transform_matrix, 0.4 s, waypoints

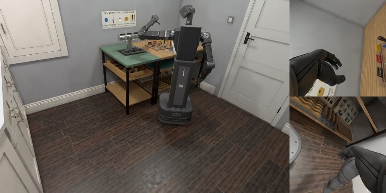R 162 -300 422, -7 -18 -98, 99 13 -9, 81, tips 13 -10 103, 18 89 104, 3 90 105, -10 90 102, -24 88 86. L 542 390 1106, 50 36 -78, -86 21 -46, 24, tips 12 -21 105, 20 -57 105, 5 -58 105, -8 -34 56, -18 -33 50. Base. Camera -1887 351 1515, 84 3 -55, 7 -100 5
right matrix: -0.144 0.987 -0.070 0.162 0.974 0.129 -0.184 -0.300 -0.173 -0.095 -0.980 0.422; gripper: 0.081; thumb: 0.013 -0.010 0.103; index: 0.018 0.089 0.104; middle: 0.003 0.090 0.105; ring: -0.010 0.090 0.102; little: -0.024 0.088 0.086
left matrix: 0.000 -0.864 0.504 0.542 -0.907 0.212 0.363 0.390 -0.420 -0.457 -0.784 1.106; gripper: 0.024; thumb: 0.012 -0.021 0.105; index: 0.020 -0.057 0.105; middle: 0.005 -0.058 0.105; ring: -0.008 -0.034 0.056; little: -0.018 -0.033 0.050
base: 0.000 0.000 0.000

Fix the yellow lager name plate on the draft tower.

right matrix: -0.144 0.987 -0.072 0.162 0.975 0.129 -0.183 -0.301 -0.171 -0.096 -0.981 0.421; ring: -0.011 0.090 0.102
left matrix: 0.000 -0.864 0.503 0.543 -0.907 0.212 0.364 0.389 -0.421 -0.456 -0.784 1.105; thumb: 0.013 -0.022 0.104; index: 0.020 -0.058 0.105; ring: -0.008 -0.033 0.056; little: -0.018 -0.032 0.050
base: 0.041 -0.010 -0.209
